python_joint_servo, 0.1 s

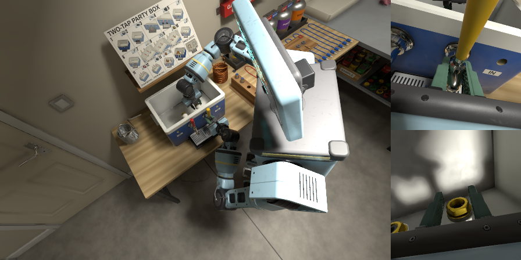R joints 110 37 -116 95 96 -80 -80, 462 -239 146, -14 -15 -98, -69 -70 20, 42. L joints 44 11 -78 117 -16 -61 -129, 363 -143 163, 68 -63 -36, -68 -73 0, 23. Torso joints 495. Base. Camera 175 386 1079, 24 -42 -87, -96 -22 -16
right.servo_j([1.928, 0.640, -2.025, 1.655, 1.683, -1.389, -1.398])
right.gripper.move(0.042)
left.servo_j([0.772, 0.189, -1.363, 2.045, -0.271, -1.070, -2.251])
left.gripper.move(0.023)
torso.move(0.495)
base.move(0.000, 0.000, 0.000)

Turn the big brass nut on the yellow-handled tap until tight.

right.servo_j([1.919, 0.858, -1.999, 1.868, 1.520, -1.080, -1.356])
left.servo_j([0.770, 0.188, -1.363, 2.042, -0.271, -1.068, -2.250])
left.gripper.move(0.000)
